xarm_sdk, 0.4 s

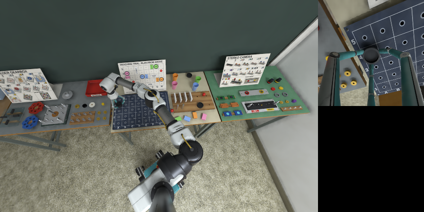R 720 -58 43, 0 0 -100, -99 -17 0, 52, tips 0 -32 199, 30 16 199, -26 17 199. Base. Head -36 62. Camera 67 -43 1031, 37 -27 -89, -59 -81 0
arm.set_servo_cartesian([719.6, -57.7, 42.6, -179.9, 0.2, -80.3])
arm.set_gripper_position(253)
arm.move_thumb(0.0, -32.3, 198.6)
arm.move_index(30.1, 16.1, 199.2)
arm.move_middle(-26.1, 16.5, 198.9)
base.move(0.0, 0.0, 0.0)
head.move(-36.1, 62.1)

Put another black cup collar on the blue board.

arm.set_servo_cartesian([719.3, -57.3, 33.1, -180.0, 0.2, -80.3])
arm.set_gripper_position(181)
arm.move_thumb(1.0, -17.1, 195.6)
arm.move_index(7.2, 4.0, 192.2)
arm.move_middle(-8.1, 6.5, 193.9)
head.move(-36.0, 62.1)
